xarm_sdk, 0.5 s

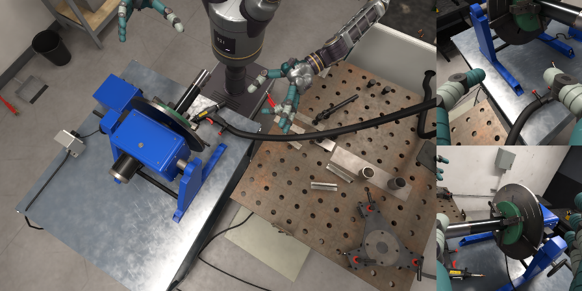R 578 -82 1478, 61 79 -7, 75 -55 36, 202, tips 0 -119 232, 37 116 235, 0 116 235, -37 116 235. L 551 428 1312, 80 -47 -38, -55 -82 -16, 99, tips 0 74 232, 37 -164 206, 0 -53 234, -37 -164 206. Camera 1091 591 2332, -25 -20 -95, -53 85 -4
right.set_servo_cartesian([578.3, -81.6, 1478.0, 101.6, -68.6, 131.4])
right.set_gripper_position(850)
right.move_thumb(0.0, -119.0, 232.1)
right.move_index(36.8, 116.3, 234.7)
right.move_middle(0.0, 116.3, 234.7)
right.move_ring(-36.8, 116.3, 234.7)
left.set_servo_cartesian([550.9, 428.5, 1312.2, -157.1, -65.9, -55.3])
left.set_gripper_position(416)
left.move_thumb(0.0, 73.8, 232.0)
left.move_index(36.8, -163.9, 206.4)
left.move_middle(0.0, -53.2, 234.5)
left.move_ring(-36.8, -163.9, 206.4)

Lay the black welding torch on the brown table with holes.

right.set_servo_cartesian([578.2, -81.8, 1478.0, 101.2, -68.6, 131.9])
left.set_servo_cartesian([563.9, 382.0, 1237.9, -159.7, -54.8, -68.7])
left.set_gripper_position(286)
left.move_thumb(0.0, 52.2, 232.0)
left.move_index(36.9, -164.2, 206.1)
left.move_middle(0.0, -43.2, 234.5)
left.move_ring(-36.9, -164.2, 206.1)
